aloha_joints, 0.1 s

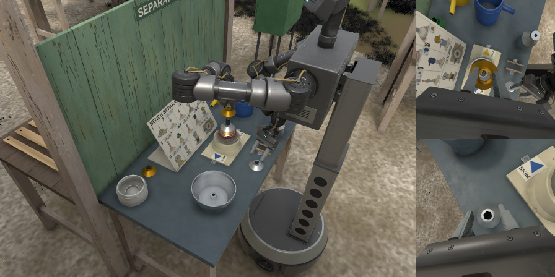R joints 56 -9 -123 113 -36 -64 -69, 200 138 80, 19 54 -82, 94 -33 0, 56. L joints 95 32 -105 130 -53 -10 -81, 402 86 272, 4 -42 -91, -100 -9 0, 32. Torso joints 838. Base. Camera -134 1179 1194, 37 -62 -69, -86 -52 0
[1.656, 0.551, -1.840, 2.274, -0.924, -0.176, -1.406, 0.29, 0.977, -0.166, -2.140, 1.966, -0.621, -1.124, -1.205, 0.51, 0.838, 0.000, 0.000, 0.000]

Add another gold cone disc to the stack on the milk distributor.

[1.648, 0.548, -1.842, 2.275, -0.921, -0.187, -1.408, 0.00, 0.972, -0.158, -2.156, 1.960, -0.570, -1.121, -1.247, 0.51, 0.839, 0.000, 0.000, 0.000]
